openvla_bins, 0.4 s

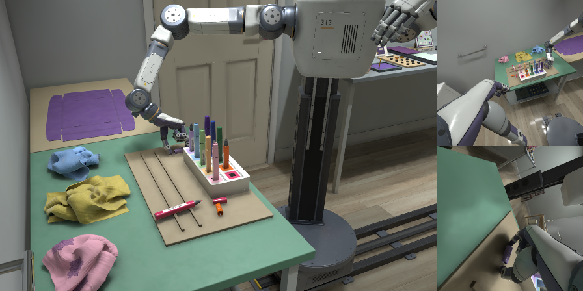R -142 12 1388, 27 96 1, 84 -24 48, 32, tips 15 15 124, 15 80 125, 7 43 74, -10 40 65, -22 40 58. L 459 -298 1044, -14 69 71, 85 -29 45, 96, tips 15 12 123, 21 -106 124, 4 -106 125, -13 -107 122, -28 -104 102. Base. Camera 1456, 0 -89 -45

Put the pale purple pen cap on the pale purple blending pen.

128 115 122 128 128 128 78 128 128 128 128 128 128 127 128 129 128 128 128 128 128 129 128 128 128 128 128 128 255 128 128 128 128 128 128 128 128 128 128 128 128 128 128 128 128 128 128
